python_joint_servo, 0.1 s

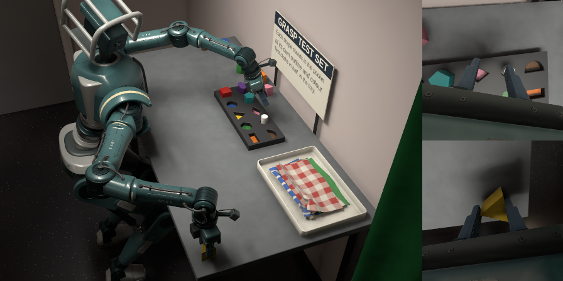R joints 84 120 -87 92 93 -87 -32, 170 -666 38, 0 1 -100, 7 -100 -1, 41. L joints 101 -10 -100 48 90 -69 42, 608 -115 105, 39 -15 -91, -31 -95 2, 45. Torso joints 269. Base. Camera -117 -1516 1247, 25 71 -66, 94 -33 0
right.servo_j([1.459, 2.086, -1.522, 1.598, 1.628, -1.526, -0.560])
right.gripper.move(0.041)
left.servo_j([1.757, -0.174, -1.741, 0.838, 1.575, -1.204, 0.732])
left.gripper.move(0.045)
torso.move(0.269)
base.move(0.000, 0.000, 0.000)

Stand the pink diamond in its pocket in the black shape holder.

right.gripper.move(0.031)
left.servo_j([1.766, -0.095, -1.775, 0.885, 1.553, -1.200, 0.806])
left.gripper.move(0.048)
